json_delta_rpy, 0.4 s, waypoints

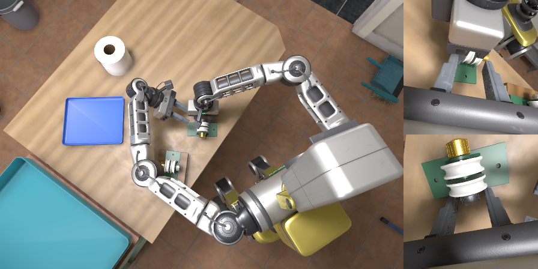R 415 87 34, -14 10 -99, 53 85 1, 41. L 446 141 92, -66 -52 -54, -73 61 31, 37. Base. Camera 189 229 1026, 17 -10 -98, -51 -86 0

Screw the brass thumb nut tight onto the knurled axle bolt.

{"right": {"position": {"x": 8.9, "y": -5.2, "z": 42.1}, "rotation": {"roll": 0.1, "pitch": -0.1, "yaw": -0.1}}, "left": {"position": {"x": -0.1, "y": 0.2, "z": -0.1}}}
